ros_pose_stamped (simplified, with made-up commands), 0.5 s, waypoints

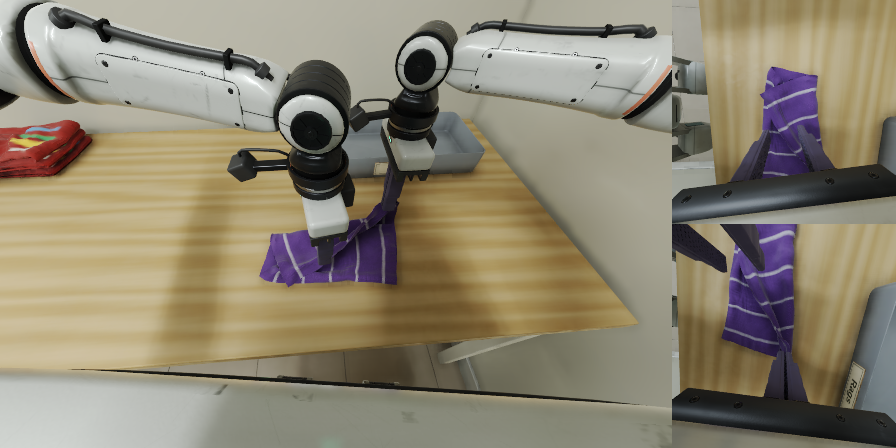R 476 -89 79, 0 0 -100, 99 13 0, 2. L 369 43 76, 7 4 -100, 96 28 8, 50. Base. Head 3 53. Camera 144 4 436, 60 3 -80, 5 -100 0
right_pose: {position: {x: 0.4762, y: -0.0892, z: 0.0795}, orientation: {x: 0.660, y: 0.751, z: -0.001, w: 0.002}}
right_gripper: {position: 0.0019}
left_pose: {position: {x: 0.3690, y: 0.0429, z: 0.0760}, orientation: {x: 0.599, y: 0.800, z: 0.036, w: 0.015}}
left_gripper: {position: 0.0501}
base: {forward: 0.0000, left: 0.0000, turn_left: 0.000}
head: {pan: 0.052, tilt: 0.921}

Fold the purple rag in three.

right_pose: {position: {x: 0.4759, y: -0.0892, z: 0.0797}, orientation: {x: 0.661, y: 0.751, z: 0.000, w: 0.002}}
right_gripper: {position: 0.0000}
left_pose: {position: {x: 0.3761, y: 0.0284, z: 0.0611}, orientation: {x: 0.499, y: 0.861, z: 0.090, w: 0.040}}
left_gripper: {position: 0.0441}
head: {pan: 0.053, tilt: 0.919}
